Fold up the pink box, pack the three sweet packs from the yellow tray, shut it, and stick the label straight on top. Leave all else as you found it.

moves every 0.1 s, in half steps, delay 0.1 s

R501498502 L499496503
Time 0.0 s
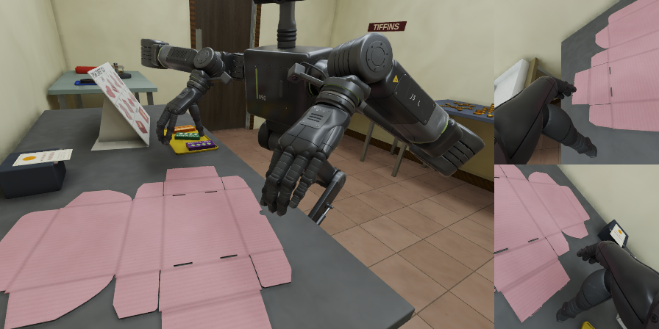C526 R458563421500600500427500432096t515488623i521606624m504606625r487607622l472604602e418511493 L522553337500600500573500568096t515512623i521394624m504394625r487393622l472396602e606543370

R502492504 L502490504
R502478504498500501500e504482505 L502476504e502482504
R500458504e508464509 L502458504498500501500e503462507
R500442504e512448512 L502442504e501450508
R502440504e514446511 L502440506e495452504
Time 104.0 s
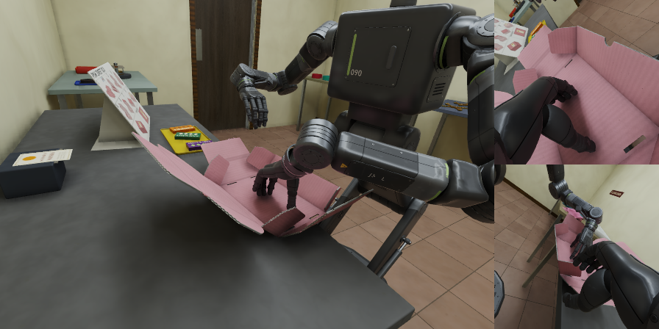C526 R513563458514589457527455415053t515513624i520581626m504580625r488581621l472583609e551538550 L525588379498600500544501410088t515506624i521402625m503402624r488402622l473402606e607548334

R461578550477500492500
R462576532480500494500
R470558515485498496500
R483532505492498497500
R493508499497500499500
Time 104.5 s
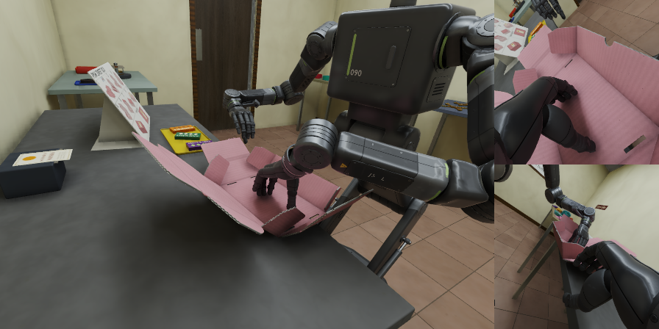C526 R505578466518581444525441423053t515513624i520581626m504580625r488581621l472583609e554547544 L525588379498600500544501410088t515506624i521402625m503402624r488402622l473402606e607548334

R499500498
hold
R497500497
R474496496497490499500
R448494492495480498500
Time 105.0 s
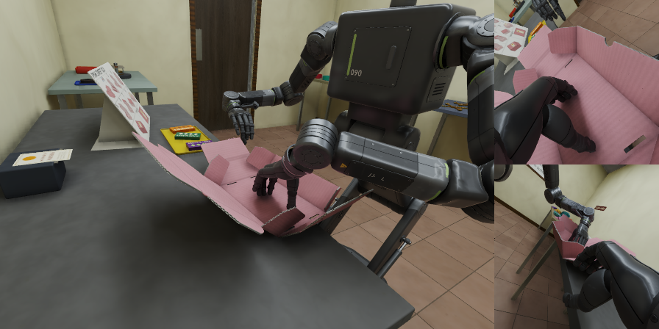C526 R504578466519580443526440424053t515513624i520581626m504580625r488581621l472583609e552547544 L525588379498600500544501410088t515506624i521402625m503402624r488402622l473402606e607548334

R427494477495476498500
R421498458494480496500
R423500444494486496500
R427502438494490496500
R447504427495494498500e437514429
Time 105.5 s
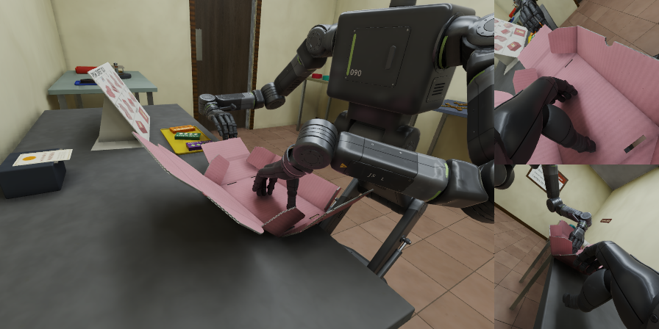C526 R488577458530576443535435432053t515513624i520581626m504580625r488581621l472583609e532549532 L525588379498600500543501410088t515506624i521402625m503402624r488402622l473402606e607548334

R468504420e457514440
R493488429509498505500e474502470
R506462443523496514500
R519444453533494521500
R524436450536492522500m500503501 Lt499497500
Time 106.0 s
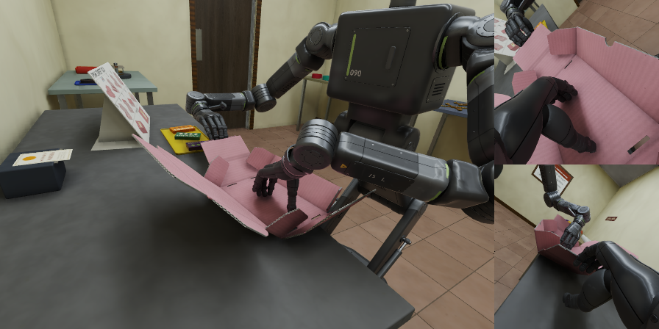C526 R483572442528583452542445428051t515513624i520581626m504578624r488581621l472583609e519548522 L525588379498600500544501410087t516507624i521403626m503406624r488402622l473402606e607548334

R531438441533488521500
R537444429530488520500
R545456422527488517500m500503501
R550468419524490516500
R554484418517494510500m499502501
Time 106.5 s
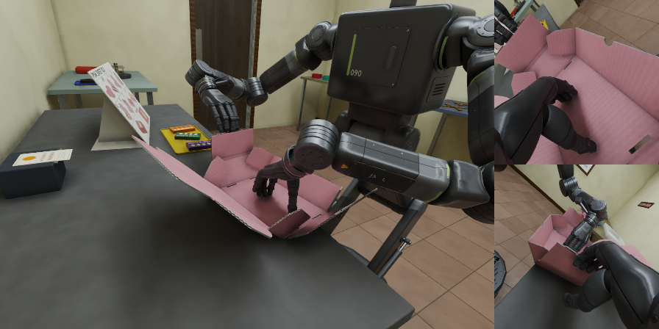C526 R492559426517596476556470423053t515513624i520581626m504581626r488581621l472583609e509543513 L525588378498600501544501410087t516507624i520403625m503406624r488402622l473402606e607548334

R557494421509498507500
R556510423
R552526429m500501500
R540544446499500498500
R525552467497500497500m500500499
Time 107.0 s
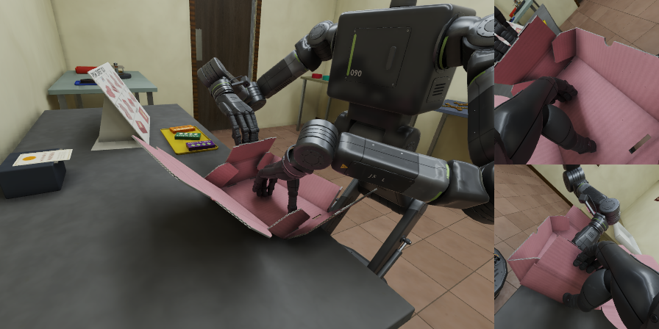C526 R504563409515597480558475422053t515513624i520580626m504582626r488581621l472583609e508548501 L525588378498600500544501410087t516506624i521402625m503406624r488402622l473402606e607548334

R511542486i501500499
R505518496m500499500
R493486509m500499500
R484462522
R473448533
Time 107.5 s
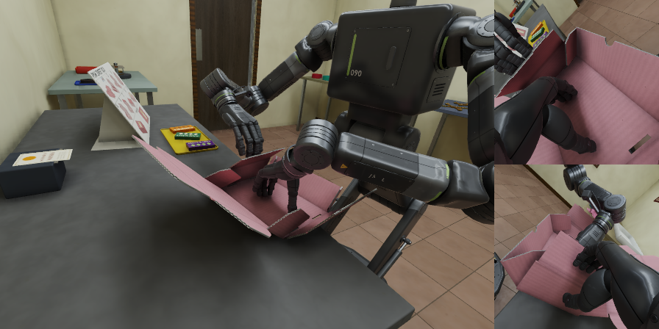C526 R504565409516596479557473422052t515513624i521579625m504580625r488581621l472583609e510549502 L525588379498600500544501410087t516506624i521402625m503406624r488402622l473402606e607548334

R466446543i500501501
R461458556500502500500
R457472567499504498500
R460484574497506497500
R463492579493510494500
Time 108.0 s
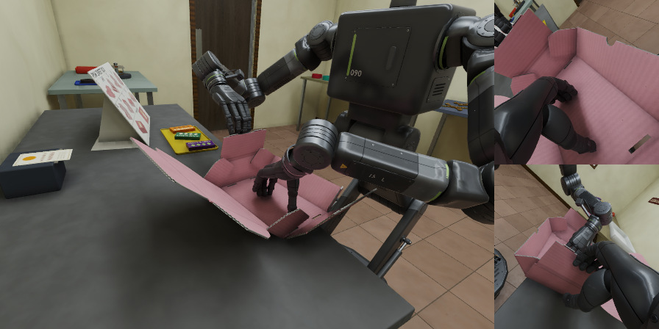C526 R496556421516596478556473422052t515513624i521580626m504580625r488581621l472583609e507544509 L525588379498600500544501410087t516506624i521402625m503406624r488402622l473402606e607548334

R469494579491512495500
R473498573493512494500
R483498547496508495500
hold
hold
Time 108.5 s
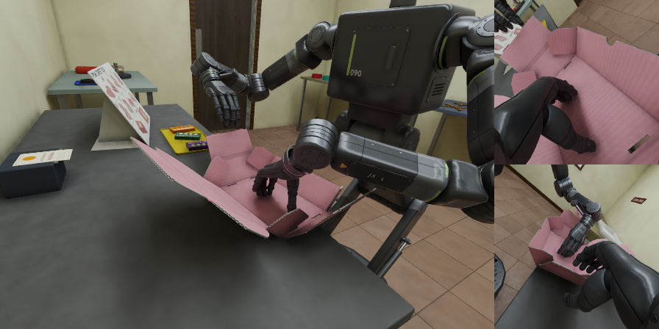C526 R490555437518594470548465419052t515513624i521580626m504580625r488581621l472583609e514540525 L525588379498600500544501410087t516506624i521402625m503405624r488402622l473402606e607548334

hold
R499500498500500500500
Rt500502500i500497500m500498500r500498500l500497500 L506510498498500496500
Rt500508500i500492500m500492500r500492500l500492500 L506480498498496496500t499500500i500499500m501495501r500498500l499498499
Rt500503500i500498500m500498500r500494500l500494500 L505442496498490496500t499503500i500496500m501493501r500496500l499496498
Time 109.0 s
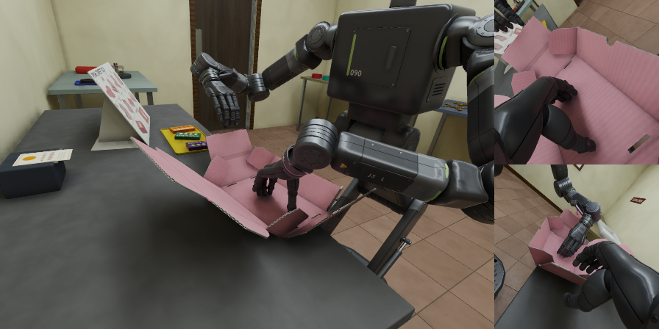C526 R490555437518594470548465419050t515514624i521578626m504579625r488580621l472581609e514540525 L525587379499600500544501410086t515505624i521402625m503404624r488402622l473402606e607548334

Rt501516497i499492498m500496499r500494500l500494500 L500398496499484498500t500506500i500495500m500493501r500494500l499495497
Rt500502500i500495500m500496500 L503380497500478500500i500496499m500495500
Rt500502500i500495500r500496500l500496500 L509376492500470500500
Rt500499501m500496500 L520384480502464499500
R504498498t501510499i500495499 L539406455511462500500
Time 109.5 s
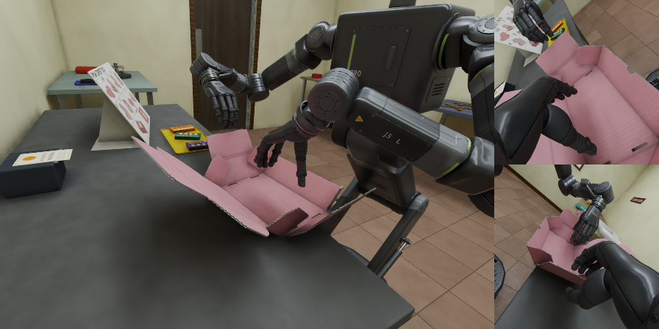C526 R489555437518594470548465419033t515523624i521570625m504571625r488571621l472572609e514540525 L527560377500600500562500422096t515510624i520400626m504395625r488395622l472400605e606540327

Rt500500501i500499500m500499500 L559430431518464501500
Rt500504499i500497499m500498500 L575452411522466499500
Rt499496500i500502500m500499500 L580462404523468499500
Rt500498500 L578476403527466497500
L576488404530462494500
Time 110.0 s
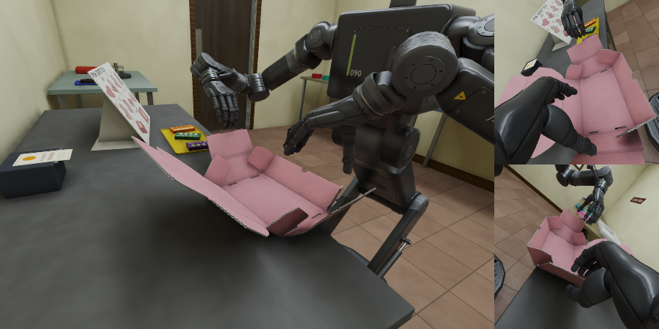C526 R490555437518594470548465419028t515525624i521568625m504569625r488570621l472572609e514540525 L544547357497598518583512445096t515510623i520400626m504395625r488395622l472400605e633533319

L569500407533460490500
L560506413534462488500
L550514419537464484500
L544522424538464481500
L536530432540466481500
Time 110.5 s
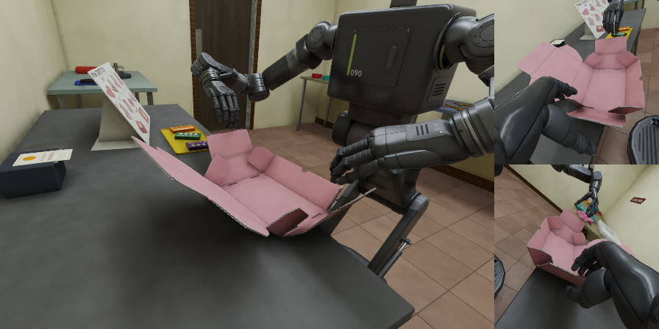C526 R490555437518594470548465419029t515525624i521569625m504569625r488570621l472572609e514540525 L558549337498589546597514479096t515510623i520400626m504395625r488395622l472400605e657524320

L532536438540468481500
L526542445540470481500
L522544451537472480500
L513532470524482485500
hold
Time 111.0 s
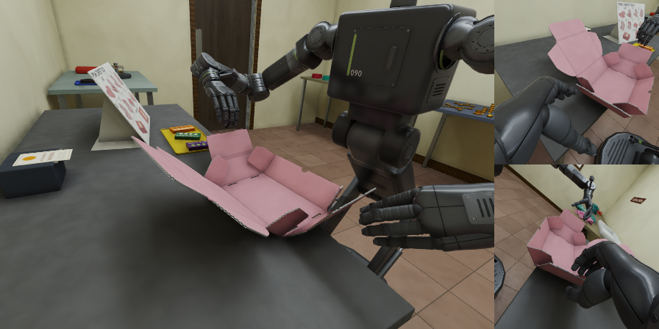C526 R490555437518594470548466419029t515525624i521569625m504569625r488570621l472572609e514540525 L564558325496571570600500506096t515510623i520400626m504395625r488395622l472400605e661525322

hold
hold
L498498501
hold
hold
hold
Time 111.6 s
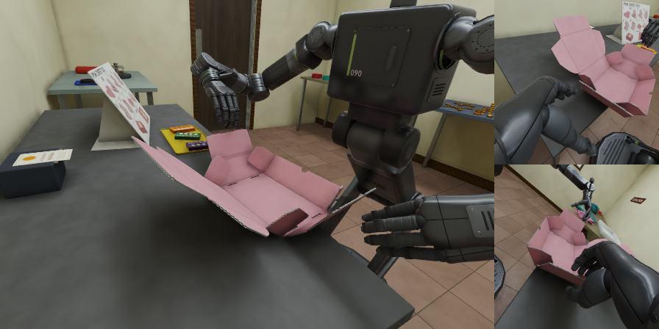C526 R490555437518594470548466419029t515525624i521569625m504569625r488570621l472572609e514540525 L564558325496571570600500506096t515510623i520400626m504395625r488395622l472400605e661525322

hold
R499500503 L503498501
R500500504
hold
L500498500
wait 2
R500496500 L500494500
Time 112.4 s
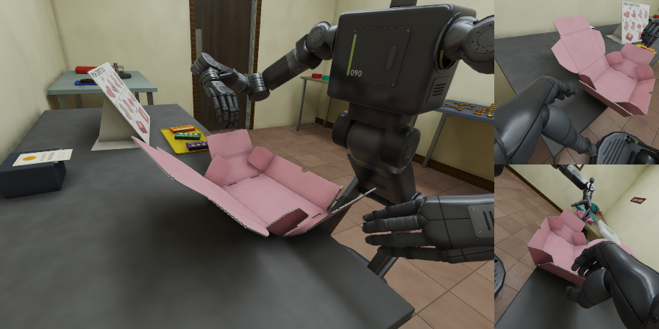C526 R490555437518594470548466419029t515525624i521569625m504569625r488570621l472572609e514540525 L565558325496571570600500506096t515510623i520400626m504395625r488395622l472400605e661525322

R500482500e503488497 L500480500e498498505
R500464500e504474494 L501462502e495492513
R498448501e505460491 L500448500499500503500e494486516
R499442503e503458492 L501444502e492480512
R500446500e503458492 L500448500500500500500e491476510
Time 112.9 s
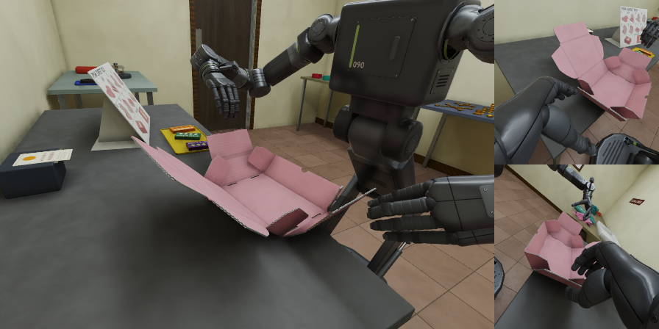C526 R490548437518594470548466419029t515525624i521569625m504569625r488570621l472572609e514536524 L565550325495571570600501506096t515510623i520400626m504395625r488395622l472400605e660523324

R500450500e504458494 L498450501e491474508
R500456500e504458494 L498454501e489474509
R498462501e507460495 L498462501e490478511
R500478500e507472497 L501478502e490488513
Re506488498 Le493498509
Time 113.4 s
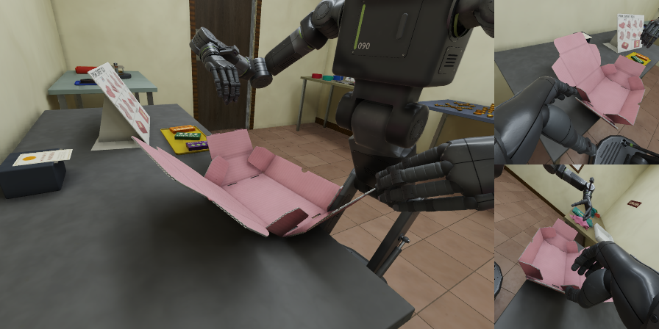C526 R490536437517594470548466419029t515525624i521569625m504569625r488570621l472572609e515524522 L565539325495571570600500506096t515510623i520400626m504395625r488395622l472400605e658517327

hold
L500498500
hold
hold
B499501499
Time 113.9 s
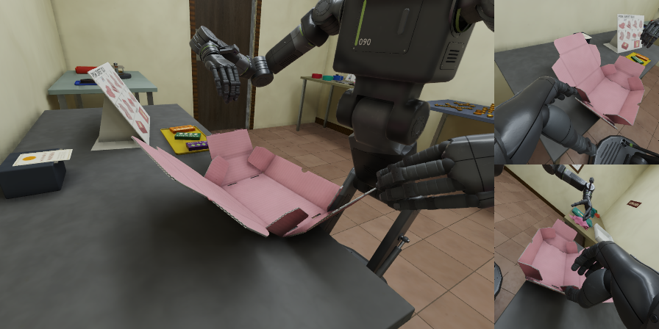C526 R490536437518594470548466419029t515525624i521569625m504569625r488570621l472572609e516524522 L565539325496571570600500506096t515510623i520400626m504395625r488395622l472400605e657517328

B493506491
B482516478
B474524467
B473524467
B482516478
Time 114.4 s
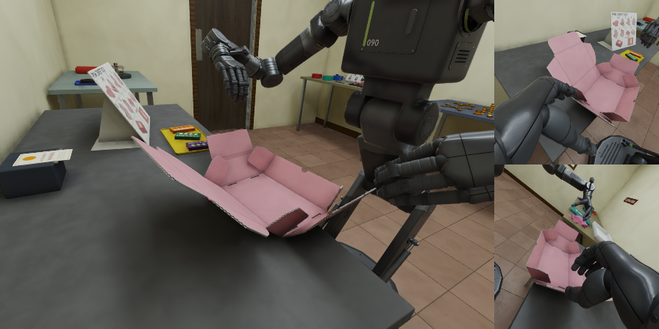C526 R502536444515594469541466416029t515525624i521569625m504569625r488570621l472572609e534524527 L568539326501571570600501498096t515510623i520400626m504395625r488395622l472400605e661517322

hold
R481506502
hold
hold
hold
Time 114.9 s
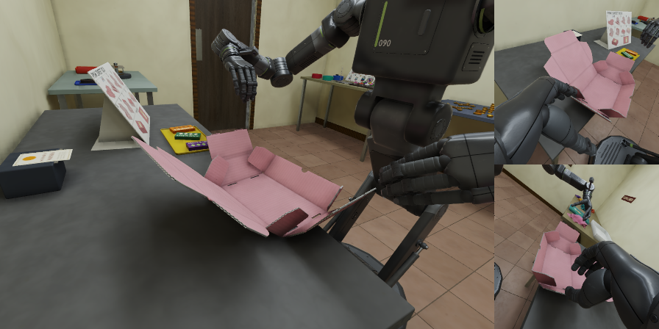C526 R502537445515594469540465415029t515525624i521569625m504569625r488570621l472572609e537524527 L566539327503571570600500497096t515510623i520400626m504395625r488395622l472400605e660517321

hold
L508498499500500500500
hold
hold
hold
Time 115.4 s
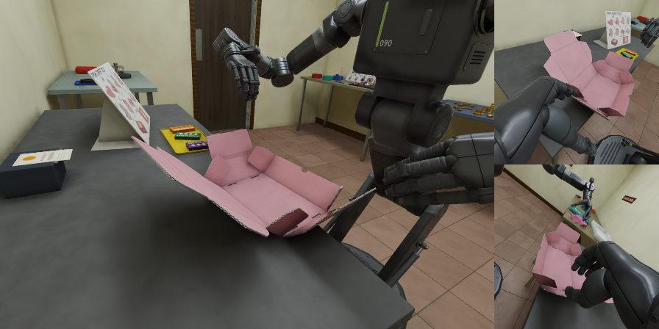C526 R504536445515594469540466415029t515525624i521569625m504569625r488570621l472572609e537524527 L568539326502571570600500497096t515510623i520400626m504395625r488395622l472400605e661517321

hold
Re496488511
Re490466526
Re486446539
Re484438539
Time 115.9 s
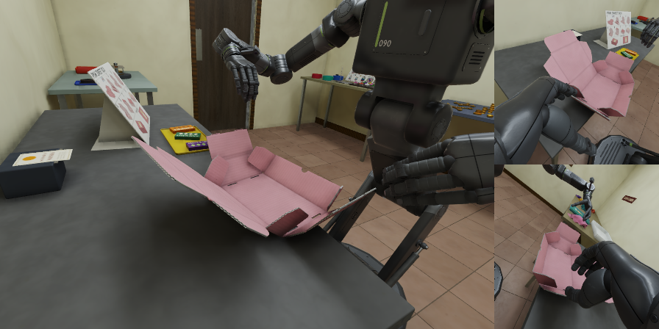C526 R504536445515594469540466415029t515525624i521569625m504569625r488570621l472572609e536518531 L568539326502571570600500497096t515510623i520400626m504395625r488395622l472400605e661517321

Re484440533
Re484442529
Re486444523
Re486446519
Re490460513
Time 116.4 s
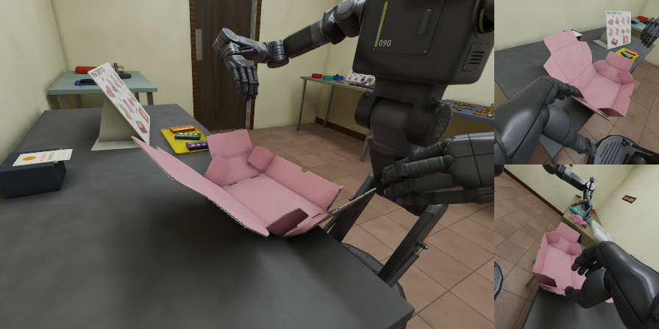C526 R504536445515594469540466415029t515525624i521569625m504569625r488570621l472572609e532504538 L568539326502571570600500497096t515510623i520400626m504395625r488395622l472400605e661517321

hold
hold
R512514468508516503500
R525532437517532504500
R538544416519544505500
